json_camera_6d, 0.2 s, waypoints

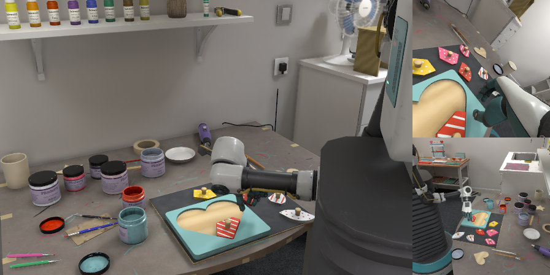R 115 185 1083, 1 92 39, 69 -29 66, 24, tips 15 27 125, 23 67 125, 6 67 125, -10 40 66, -22 39 59. Base. Camera 675, -1 -92 -40
{"arm": {"position": [0.115, 0.185, 1.083], "rotation": [-0.720, -0.269, 0.640, 0.694, -0.289, 0.659], "gripper": 0.024, "thumb": [0.015, 0.027, 0.125], "index": [0.023, 0.067, 0.125], "middle": [0.006, 0.067, 0.125], "ring": [-0.010, 0.040, 0.066], "little": [-0.022, 0.039, 0.059]}, "base": [0.000, 0.000, 0.000]}

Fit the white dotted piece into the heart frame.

{"arm": {"position": [0.150, 0.181, 1.093], "rotation": [-0.768, -0.250, 0.589, 0.640, -0.310, 0.703], "gripper": 0.024, "thumb": [0.015, 0.027, 0.125], "index": [0.023, 0.067, 0.125], "middle": [0.006, 0.067, 0.125], "ring": [-0.010, 0.040, 0.066], "little": [-0.022, 0.040, 0.059]}, "base": [0.000, 0.000, 0.000]}
